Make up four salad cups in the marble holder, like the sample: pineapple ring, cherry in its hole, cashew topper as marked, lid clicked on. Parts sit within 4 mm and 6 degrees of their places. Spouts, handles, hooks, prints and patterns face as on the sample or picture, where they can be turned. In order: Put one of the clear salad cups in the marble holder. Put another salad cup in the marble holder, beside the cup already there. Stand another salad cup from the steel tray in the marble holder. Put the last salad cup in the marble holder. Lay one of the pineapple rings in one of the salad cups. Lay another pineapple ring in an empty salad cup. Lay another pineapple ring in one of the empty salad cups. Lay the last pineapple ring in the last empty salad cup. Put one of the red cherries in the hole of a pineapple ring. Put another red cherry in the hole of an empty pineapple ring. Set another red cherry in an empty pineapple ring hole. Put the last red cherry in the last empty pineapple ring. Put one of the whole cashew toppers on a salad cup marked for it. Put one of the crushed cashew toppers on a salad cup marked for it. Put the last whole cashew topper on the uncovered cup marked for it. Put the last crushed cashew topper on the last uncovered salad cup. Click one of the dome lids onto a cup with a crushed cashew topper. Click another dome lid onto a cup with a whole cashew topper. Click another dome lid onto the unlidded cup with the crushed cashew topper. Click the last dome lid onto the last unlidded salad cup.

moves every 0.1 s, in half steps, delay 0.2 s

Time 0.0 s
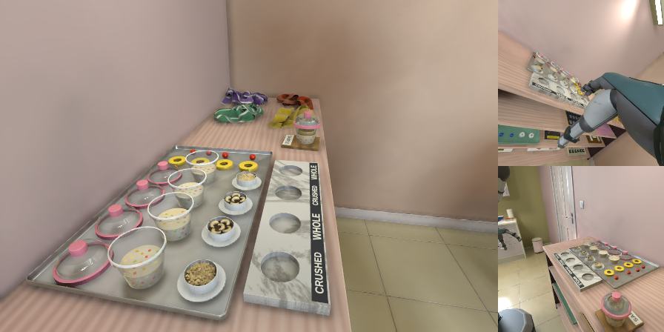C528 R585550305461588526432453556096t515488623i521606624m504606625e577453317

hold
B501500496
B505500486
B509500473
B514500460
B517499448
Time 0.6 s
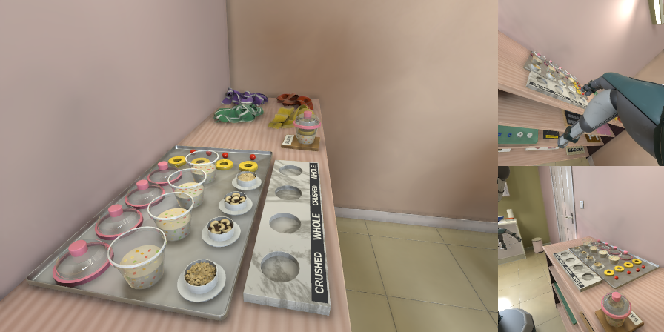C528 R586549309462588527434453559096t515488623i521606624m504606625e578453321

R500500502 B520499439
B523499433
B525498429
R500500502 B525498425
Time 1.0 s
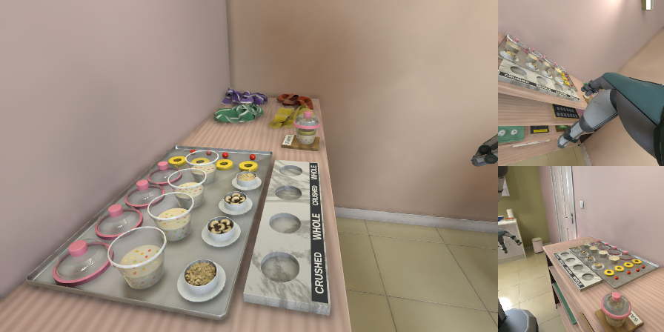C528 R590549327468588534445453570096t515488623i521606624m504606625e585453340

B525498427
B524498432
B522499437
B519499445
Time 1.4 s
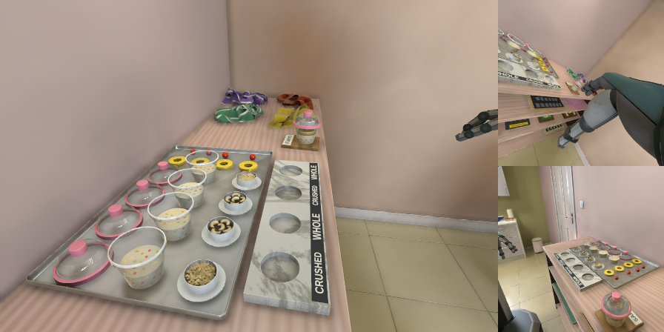C528 R600549348476588540462454580096t515488623i521606624m504606625e598453362

B516499454
B512499465
B507500478
R500500498 B504500491
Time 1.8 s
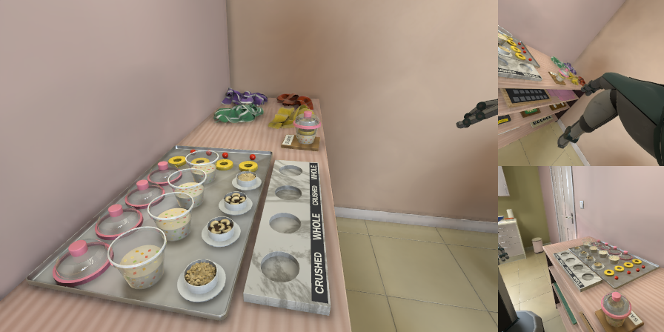C528 R608550361482588543474454585096t515488623i521606624m504606625e608453374

B509500499
B522500501
B537500501
B548500501
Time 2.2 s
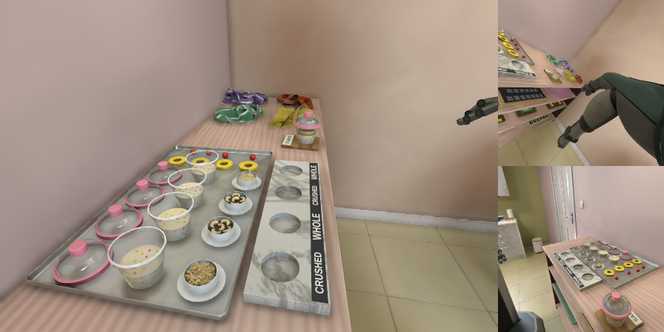C528 R608549365483588544476453585096t515488623i521606624m504606625e608454379

B555500500
B555500500
B550500500
B541500500
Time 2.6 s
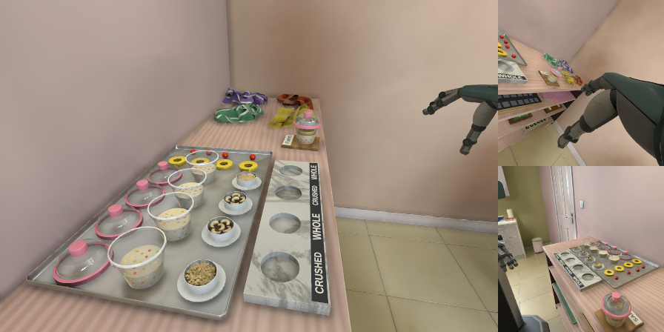C528 R602550388483588543476454585096t515488623i521606624m504606625e602453401

B528500500
B512500500
hold
hold
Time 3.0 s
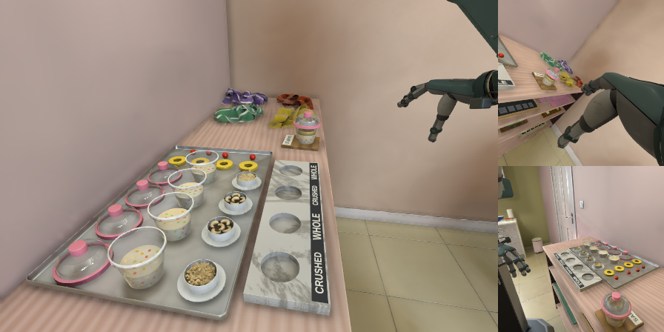C528 R598550401483589543476454585096t515488623i521606624m504606625e598453414

hold
hold
hold
hold
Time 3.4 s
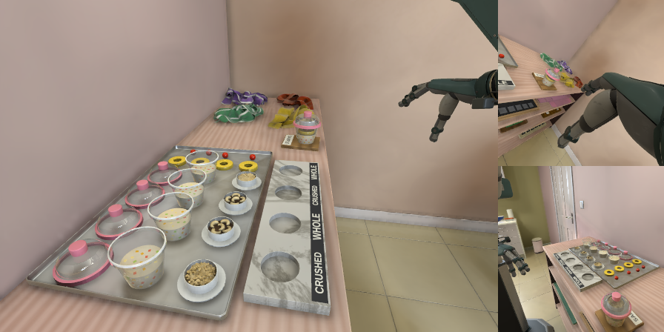C528 R598550400483588543476454585096t515488623i521606624m504606625e598453413

hold
hold
hold
R488502488498494498500
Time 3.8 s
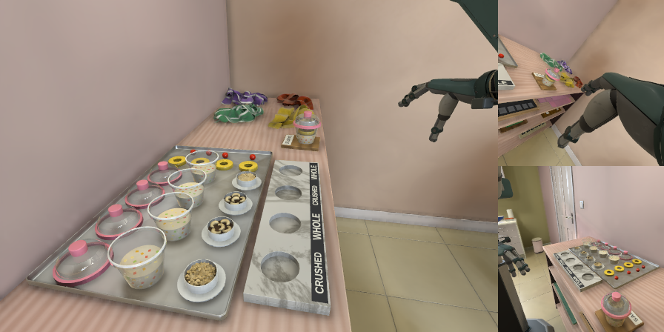C528 R598550400483588543476453585096t515488623i521606624m504606625e598453413

R473502476498486498500
R467502477498484498500
R467504486498486498500
R465504496498486498500
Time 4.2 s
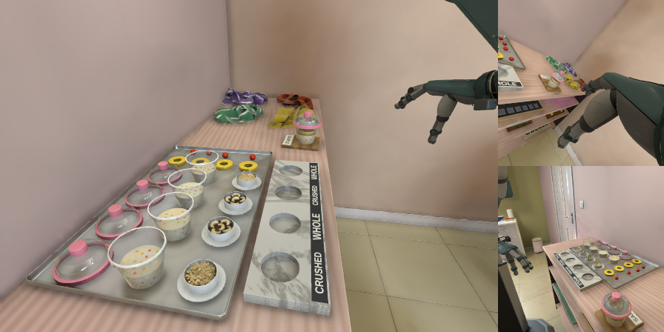C528 R593550396480589541468455584096t515488623i521606624m504606625e592454411

R458502502496484499500
R446504494495480497500
R432506482495474497500
R418506474493468495500
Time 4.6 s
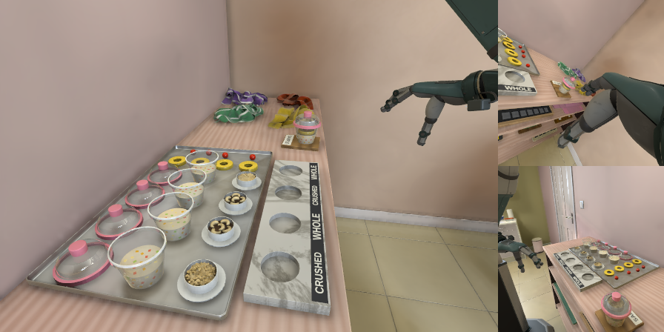C528 R584551395477591535457458580096t515488623i521606624m504606625e582449407

R409508472493466493500
R405508471493466493500
R405508469493468493500
R405508469493470493500
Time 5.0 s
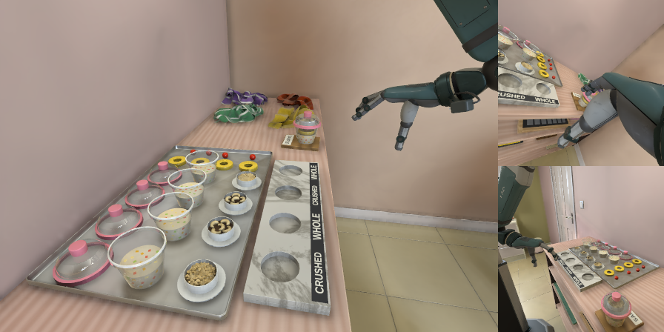C528 R565553389474593525437464569096t515488623i521606624m504606625e565441395

R405508469495472493500
R404506467495474493500
R404506467495476493500
R404508467495478493500
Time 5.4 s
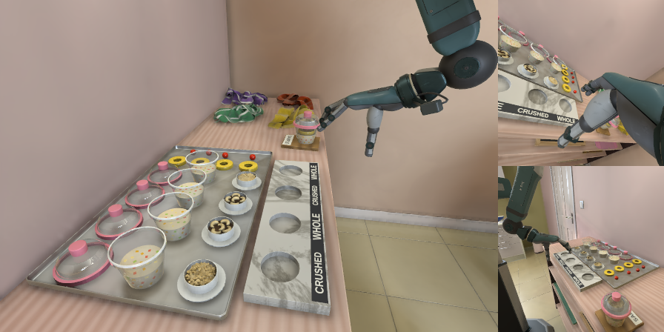C528 R544555382475596515421471555096t515488623i521606624m504606625e554431380

R404508467497478492500
R404508467497480492500
R404508467497482492500
R404508467496484491500
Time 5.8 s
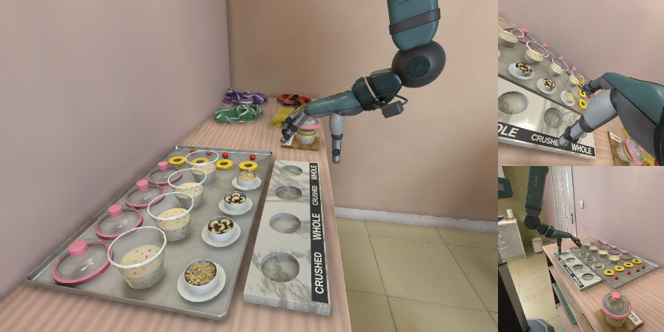C528 R523557375479597508412477542096t515488623i521606624m504606625e548425368

R404506467496484491500
R404506467497486492500
R407508468499486492500
R406508466499486492500
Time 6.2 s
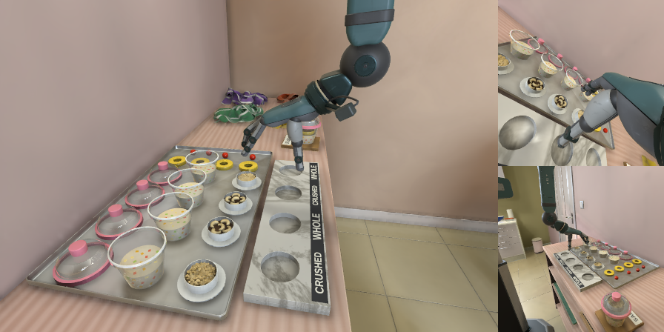C528 R502559368485599504406485531096t515488623i521606624m504606625e544424359

R404508467499488492500
R404508467499490492500
R407508468498490490500
R413508471498490488500
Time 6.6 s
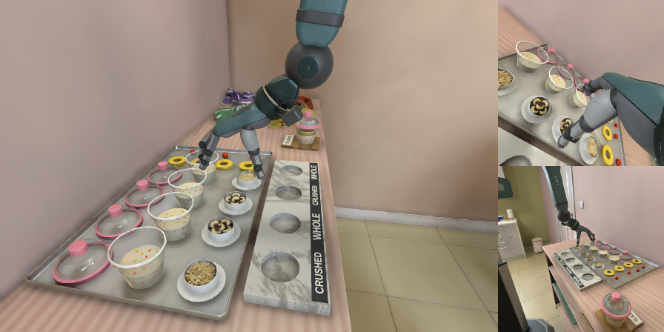C528 R481561361492600501403492522096t515488623i521606624m504606625e542428351

R420508472498492488500
R424510471499492492500
R428514474500494498500
R452518482500496502500
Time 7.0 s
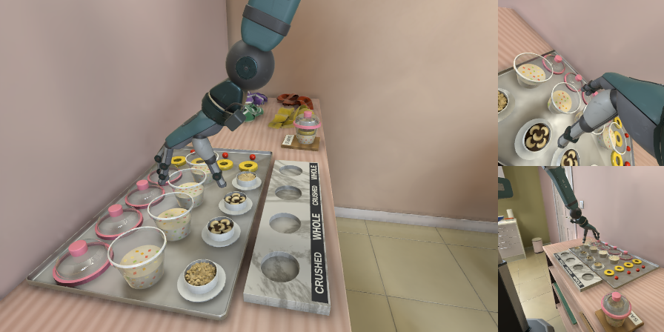C528 R463564355501600500401501516096t515488623i521606624m504606625e540437346

R479520494
R494514499
R500506500
hold
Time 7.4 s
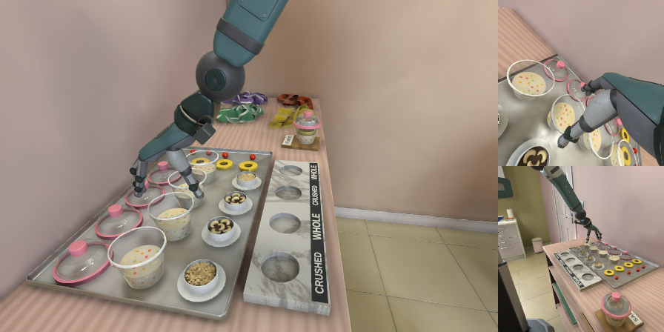C528 R456567352500600500401500514096t515488623i521606624m504606625e540446345

R500500500
hold
hold
hold
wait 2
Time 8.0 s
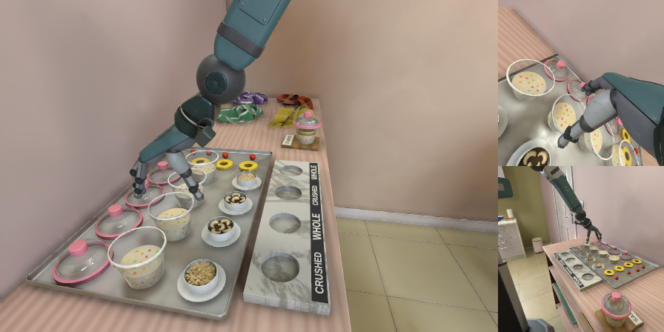C528 R456568352500600500401500514096t515488623i521606624m504606625e540446345

Re498500498
hold
Re498498498
R500498500e498496498
Re498498498
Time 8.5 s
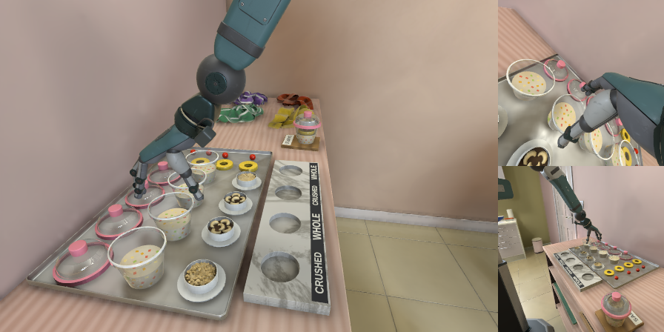C528 R456568352500600500401500514096t515488623i521606624m504606625e540446345

Re498498498
Re498500498
Re498500498
hold
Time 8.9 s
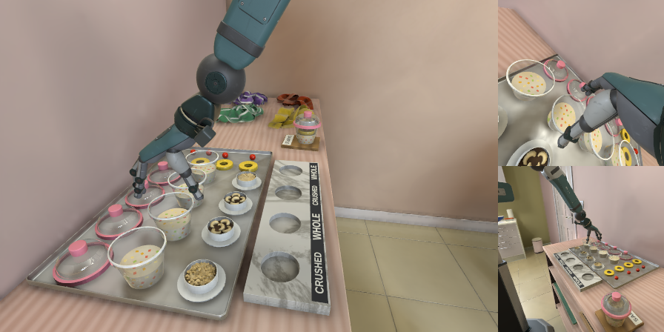C528 R456568352500600500401500514096t515488623i521606624m504606625e540446345

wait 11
R500498500
hold
hold
R500512500
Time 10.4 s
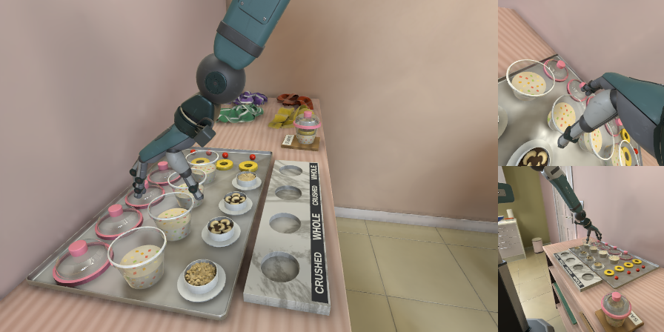C528 R456567352500600500401500514096t515488623i521606624m504606625e540446345

R500526500
R500528502
R502526502
R502524500
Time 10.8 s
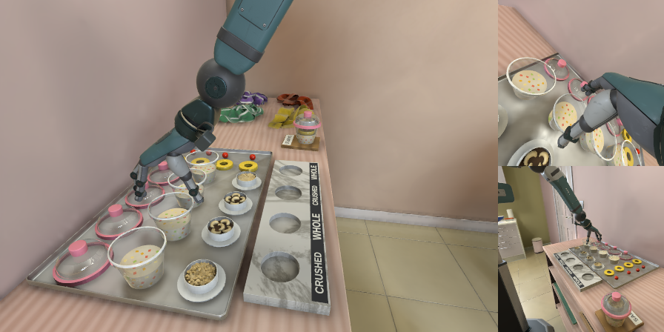C528 R456571352500600500401500514096t515488623i521606624m504606625e540450345

R502522500
R500512500
hold
hold
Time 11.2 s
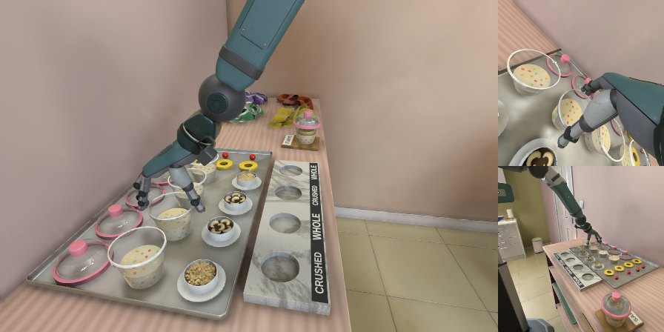C528 R457576352500600500401500514096t515488623i521606624m504606625e540455345

Rt500505501i500495501m500494500
Rt500512501i500488501m500488500
Rt500512501i500486501m500488500
Rt500512500i500489500m500488500
